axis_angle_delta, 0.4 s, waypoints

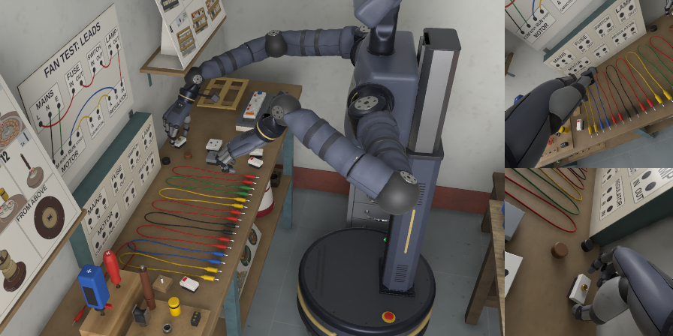R 703 -37 834, 15 -6 -99, 38 92 0, 38, tips 15 11 124, 15 83 126, 6 43 74, -10 40 66, -21 39 59. L 380 390 1069, 0 0 -100, -100 0 0, 0, tips 64 -96 80, 23 -80 105, 5 -84 111, -13 -78 106, -31 -69 91. Base. Camera 155 1460 1947, 15 -77 -63, -99 -16 -3

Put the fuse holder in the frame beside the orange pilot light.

right position: 0.0 0.0 -1.2; gripper: 1.1; thumb: 0.0 1.0 0.0; index: 0.0 -1.2 0.0; middle: 0.0 0.0 0.0; ring: 0.0 0.0 -0.1; little: 0.0 0.0 0.0
left position: 0.0 0.0 0.0; thumb: 0.1 0.0 -0.1; index: 0.0 -0.1 0.1; middle: 0.0 0.0 0.0; ring: 0.0 0.0 0.0
